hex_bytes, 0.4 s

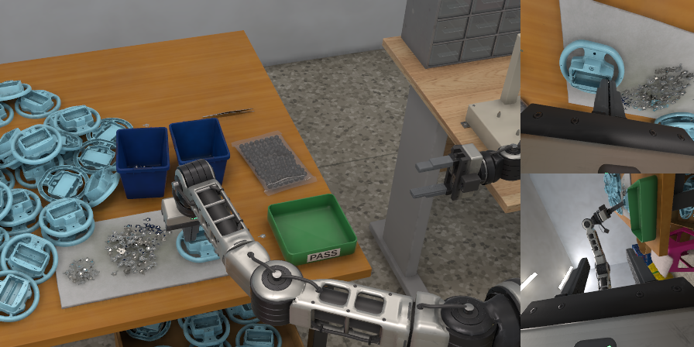R 362 1170 1305, -96 0 -29, 0 100 0, 60. L -101 1257 1223, -8 96 26, -95 0 -30, 1. Camera 1304, 2 66 75, 100 -3 0

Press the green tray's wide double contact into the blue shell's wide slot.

80080080080080080073980A7DC7F061F6F882FFFF
